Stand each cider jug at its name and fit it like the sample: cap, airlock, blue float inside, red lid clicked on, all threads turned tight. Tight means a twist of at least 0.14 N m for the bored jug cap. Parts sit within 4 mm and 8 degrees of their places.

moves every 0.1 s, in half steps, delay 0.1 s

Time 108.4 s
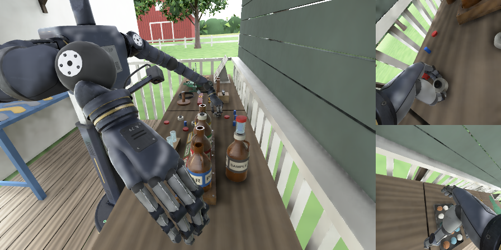C529 R487559297500600500576500435096t515474615i521620615m504620616r487621613l472616593e387512319 L542642545500600500446500584034t515477624i524428625m506428625r491460561l479460555e467550564

L500496500l500500498
L499474499m499512497r499499497l500500498
L496450493
L491426476
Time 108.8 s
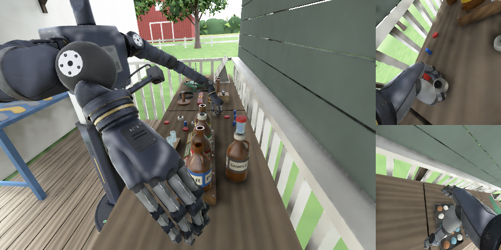C529 R487559297500600500576500435096t515474615i521620615m504620616r487621613l472616593e387512319 L542638544500600500446500584034t515478624i523428625m506428625r490460558l479460553e466548565

L485410457t501478494r500499499l500499499
L477410440
L472416428
L471422418r500499499l500499499
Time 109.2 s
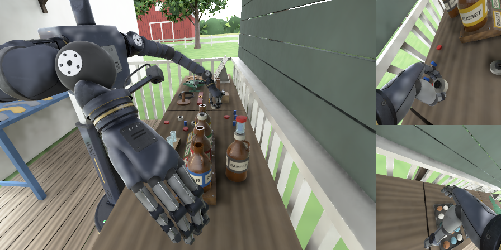C529 R487559297500600500576500435096t515474615i521620615m504620616r487621613l472616593e387512319 L538619534500600501446500584034t515478624i523428625m506428625r490459557l478459552e463533574

L470426414
L468432412
L467436411499498501500
L467438408
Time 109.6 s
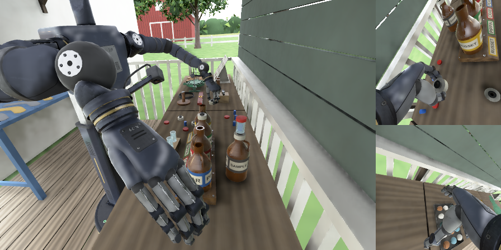C529 R487559297500600500576500435096t515474615i521620615m504620616r487621613l472616593e387512319 L531603515501600501446500584034t515478624i523428625m506428625r490458556l478458551e461523577

L467440405
L466444404
L466444404e525518483
L466446404
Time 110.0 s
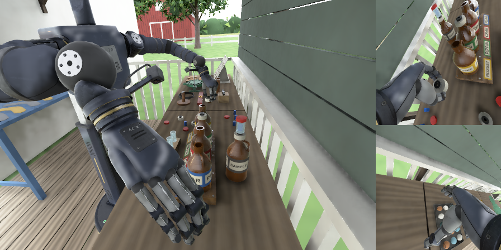C529 R487559297500600500576500435096t515474615i521620615m504620616r487621613l472616593e387512319 L524590494500600501445500584034t515478624i523428625m506428625r490458556l478458551e463523576

L466448404
L464454405499500501500
L467456411
L475464428
